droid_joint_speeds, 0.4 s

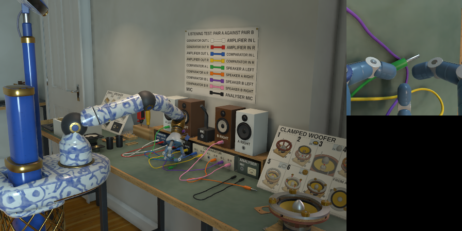R joints 21 70 43 63 126 -99 50, 533 -92 47, -50 -33 -80, -81 51 30, 23, tips 0 -20 132, 17 10 133, -16 10 133. Torso joints 527. Base. Camera -592 -1452 642, 63 75 -20, 77 -64 0

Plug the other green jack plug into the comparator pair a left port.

[0.06, -0.02, -0.02, 0.18, -0.04, 0.11, 0.02, 0.84, 0.000, 0.000, 0.000, 0.000, 0.000, 0.000, 0.000, 0.000, 0.000, 0.000, 0.000, 0.000, 0.000]
